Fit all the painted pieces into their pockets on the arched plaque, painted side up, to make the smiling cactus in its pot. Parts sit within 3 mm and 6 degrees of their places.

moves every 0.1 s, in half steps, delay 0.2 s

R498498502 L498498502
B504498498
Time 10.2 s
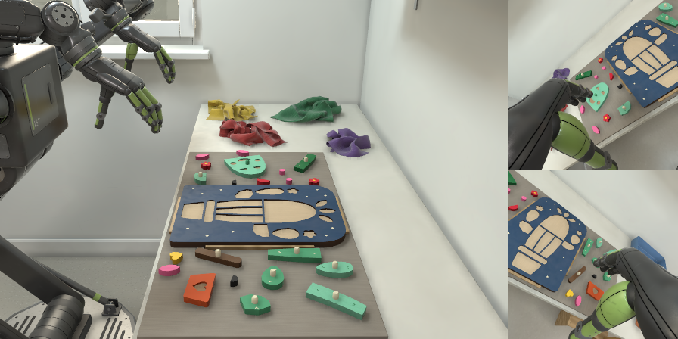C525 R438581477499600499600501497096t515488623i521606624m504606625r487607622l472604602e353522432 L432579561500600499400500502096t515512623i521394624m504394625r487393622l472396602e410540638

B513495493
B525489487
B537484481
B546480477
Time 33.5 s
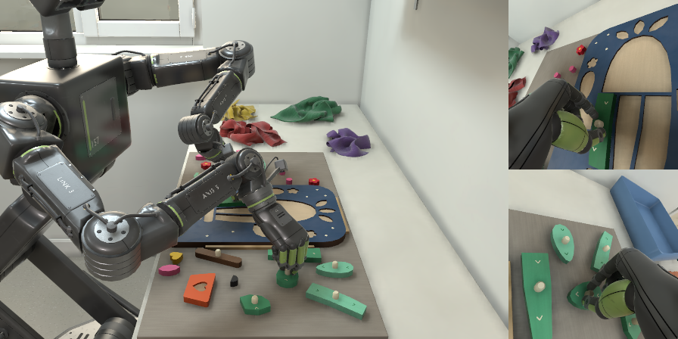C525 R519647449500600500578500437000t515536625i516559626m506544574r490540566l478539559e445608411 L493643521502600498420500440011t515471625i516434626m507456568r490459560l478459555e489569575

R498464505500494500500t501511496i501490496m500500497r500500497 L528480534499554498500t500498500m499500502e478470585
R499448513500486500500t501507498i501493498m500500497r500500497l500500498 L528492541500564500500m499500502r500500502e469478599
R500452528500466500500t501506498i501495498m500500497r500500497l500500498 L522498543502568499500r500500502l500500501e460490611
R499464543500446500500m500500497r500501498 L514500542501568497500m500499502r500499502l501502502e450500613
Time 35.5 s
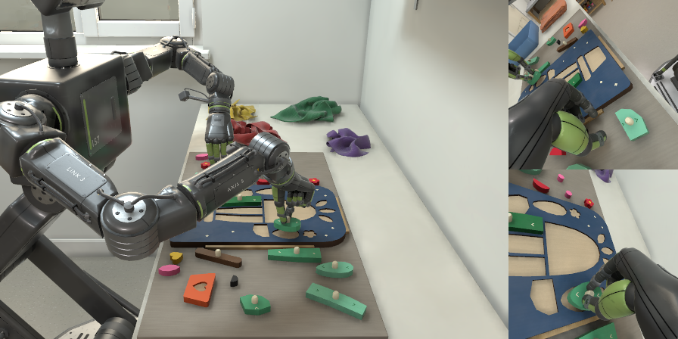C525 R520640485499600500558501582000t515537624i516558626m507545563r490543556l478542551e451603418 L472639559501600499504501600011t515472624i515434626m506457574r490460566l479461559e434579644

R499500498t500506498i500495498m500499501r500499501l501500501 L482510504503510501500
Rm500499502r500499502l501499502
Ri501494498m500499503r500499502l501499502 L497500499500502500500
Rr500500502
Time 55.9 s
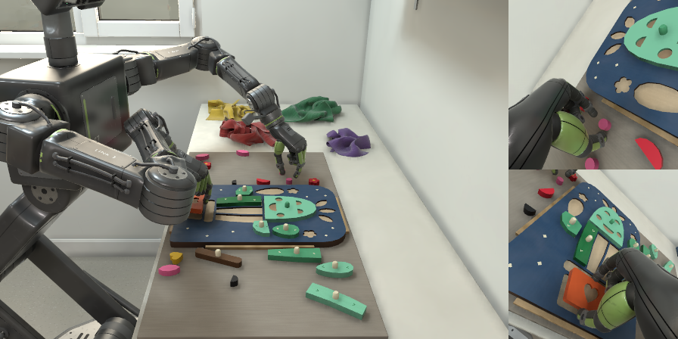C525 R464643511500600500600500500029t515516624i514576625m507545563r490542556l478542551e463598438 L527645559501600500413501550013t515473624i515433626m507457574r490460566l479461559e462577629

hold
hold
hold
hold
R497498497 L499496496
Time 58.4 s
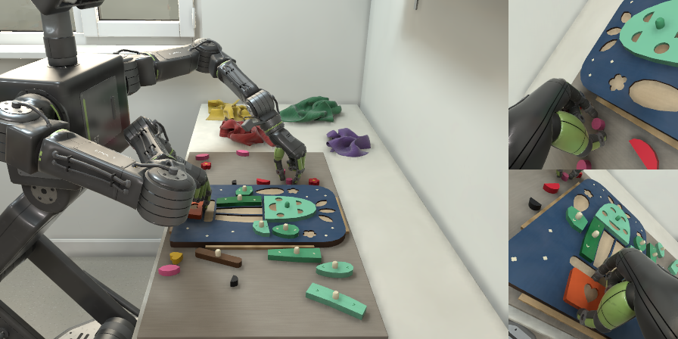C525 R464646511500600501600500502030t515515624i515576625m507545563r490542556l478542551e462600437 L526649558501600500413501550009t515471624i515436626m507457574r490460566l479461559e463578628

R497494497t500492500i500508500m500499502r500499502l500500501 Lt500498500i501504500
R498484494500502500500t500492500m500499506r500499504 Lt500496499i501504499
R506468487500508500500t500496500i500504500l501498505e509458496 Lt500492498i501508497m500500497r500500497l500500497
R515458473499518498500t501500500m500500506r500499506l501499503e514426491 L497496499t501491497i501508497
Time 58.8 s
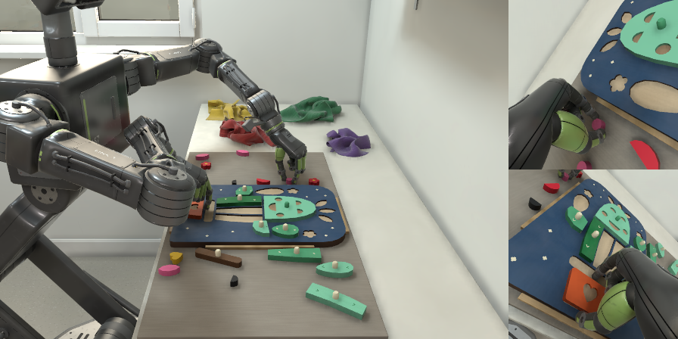C525 R464645511499600501600501502040t515509624i514584626m507544565r490541558l478542552e462599437 L527649558501600500413501550006t515469625i516439626m507457574r490460566l479461559e463578628

R526466445499536498500t500502500m499500506l501497504e505416474 L497488499t501490497i501510497m500500497r500500497
R534484421500552500500i501499500r500499505l501498503e493424460 L497476499m500500497r500500497l501499498
R528492408500560500500m500500503r500500502e487426460 L497458493m500500497l501499498e498494501
R514496405498562501500r500500502e485428465 L494448479m500500497r500500497l500499498e505490496
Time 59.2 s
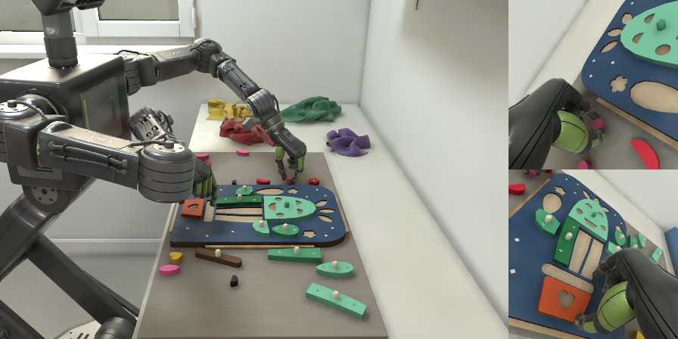C525 R468639503500600501598500482040t515509624i514585626m506544572r490540563l479539557e464587434 L526648558501600500413501550004t515468624i516440626m507457571r490460562l479461556e463578628

R495498406498562501500l500501501e482432470 L482456447502502499500e524484478
R480498407498562501500e479436474 L474466409502506499500m500500497r499500497l500500498
R463502407498560501500l500501501e478438481 L472482386500506500500
R452510411498556501500e478458474 L471494383500504500500m500500497r500499498l500499498
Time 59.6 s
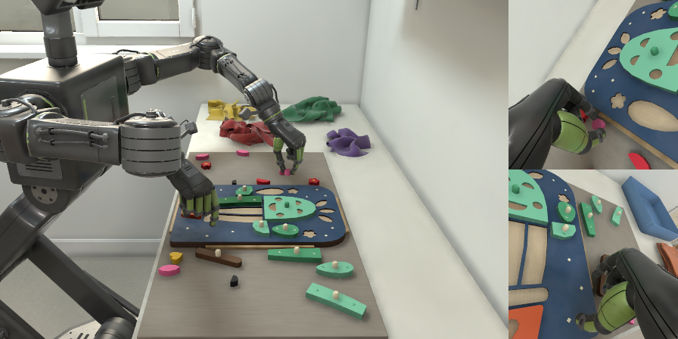C525 R470639480500600500576501435039t515509624i515584626m506544574r490540566l479539559e459568424 L524638546501600501414501551004t515468624i515440626m507456567r490460559l479459554e467574624

R455518431498544501500e485494476 L472502397500504500500
R464524456498530501500 L476510419500504500500
R480522480498516501500 L487512454m500499498r499499499l500500499
R492516495 L494512483
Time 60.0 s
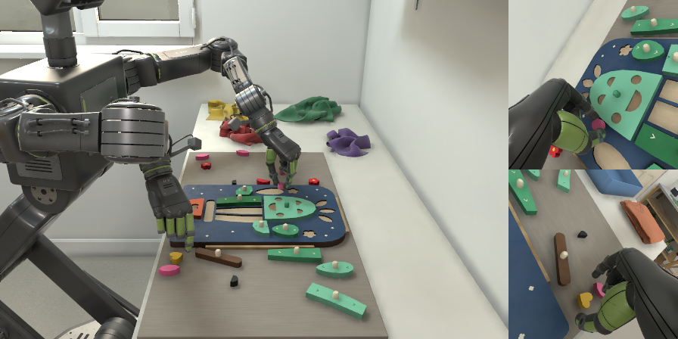C525 R461643465500600500549500413039t515509624i515584626m506544574r490540566l479539559e455565419 L519639524501600501416501554004t515468624i515440626m507456564r490459557l478458552e478574609

R496506501
R498500501500500500500 L499500503r500498499
hold
hold
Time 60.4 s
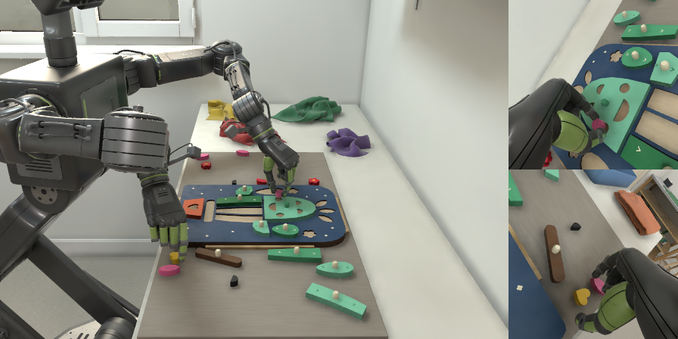C525 R460645464499600499547500412039t515509624i515584626m506544574r490540566l479539559e455567419 L518641522501600501416501554005t515468624i515440626m507455563r490458556l478458551e479575607

R498504501t501506500i500494500 L497502499498500501500
R498510501503502501500t501512500i500488500 L496504501
R498514501t500511500i500489500 L496504501
R498516501t500502500i500497500 L496504500
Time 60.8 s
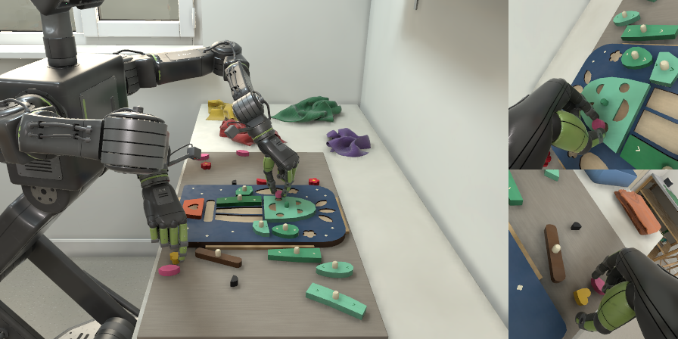C525 R460646464499600500547500412034t515513624i515580626m506544574r490540566l479539559e455567419 L518641522501600500416501554005t515468624i515440626m507455563r490457555l478458551e479576608

R498514501t500507499i500493499m500500497r500500497l500500498 L497506499
R500510500t500499500i500498500m499500500r501500500l501500500 L498506501
Rt500504499i500494499m500500499r500500499 L498506501
Rt499500500i500501500m500500502r500500501l500500501 L497504499
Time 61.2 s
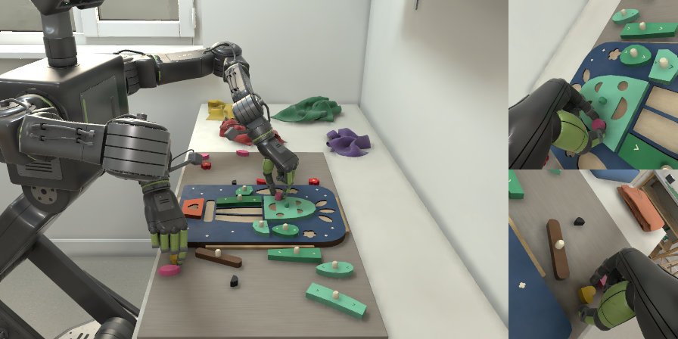C525 R460649464499600501546501411020t515522624i515570625m506544573r490540565l479539558e456570419 L518643522501600500416501554005t515468624i515440626m507455563r490457555l478458551e479577608

Rt500501500
Rr500500501
hold
hold
Rt500504500i500496500 L498500501t501495499i501505499
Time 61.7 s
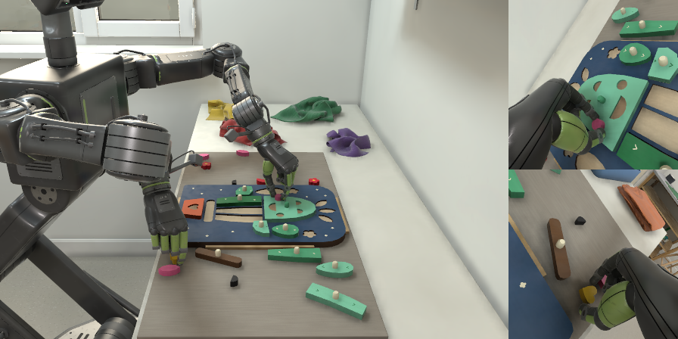C525 R460650464499600501546501411020t515523624i515571625m506544574r490540566l479539559e456570419 L518644522501600500416501554005t515468624i515440626m507455563r490457555l478458551e479577608

Lt500499500i500500501
R499498498t500504500i500496500 Lt500502500i500498500
Rt500503500i500496500 Lt500504500i499495500
Rt500503500i500496500 L499494498t500510500i499488499m500500502r500501502l500501501
Rt500501500i500499500 L497484503t500515500i500481499m500501507r500504504l501503503
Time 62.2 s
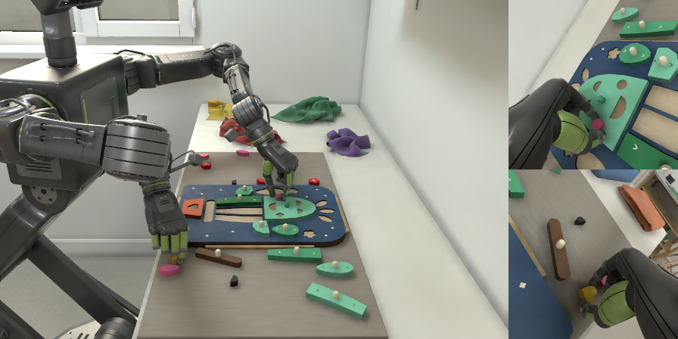C525 R460650464499600501546501411013t515527624i516567625m506544574r490540566l479539559e456570419 L518644522501600500416501554008t515471625i516439626m507455563r490457555l478458551e479577608

Rt500505499i500495499m500500498r500500499l500500499 L493472520500496500500t500510500m500501505r500501505l501502505
Rt501508498i501493498m500500497r500500497l501500497 L485468544500492500500t500504500i500495500m499500506r500501503l501501503
R496490500m500500497 L475478576500486500500m499500506r500499504l500500502
R498478501t501509498i501491498m500500497r500500497l501501497 L468492597500482500500i500503501r500500504l500499503
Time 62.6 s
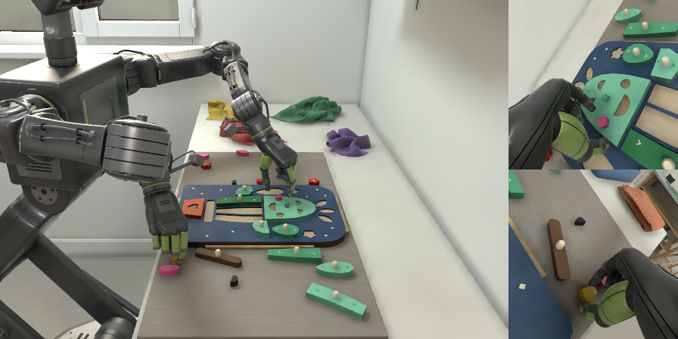C525 R460650464499600501546501411012t515527624i515565625m506544573r490540565l479539558e456570419 L516639527501600500415501552029t515483625i515421625m507456569r490459560l479461555e476575612

R509462507500492500500m500500497r500500497 L467502604502482499500i500502500e429504578
R520450514500478500500m500500497r500500497l500500498e489456498 L467510600502482499500r500500502l501500502e428504570
R537456525500458500500i501492498m500500497r500500497l500500498e489454498 L475518576500486500500
R554470535502440499500e487464494 L485526546501492502500r500501501l500500501
